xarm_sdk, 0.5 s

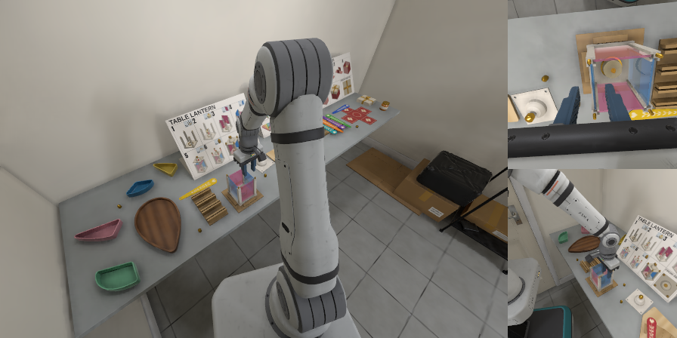R 540 17 135, 0 0 -100, -41 91 0, 34. Base. Head -14 47. Camera 1 131 736, 66 -17 -73, -24 -97 0
arm.set_servo_cartesian([540.5, 17.5, 135.4, 179.7, 0.1, -155.8])
arm.set_gripper_position(262)
base.move(0.0, 0.0, 0.0)
head.move(-14.0, 47.0)

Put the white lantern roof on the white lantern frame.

arm.set_servo_cartesian([620.2, -31.0, 170.4, 179.8, 0.1, -154.4])
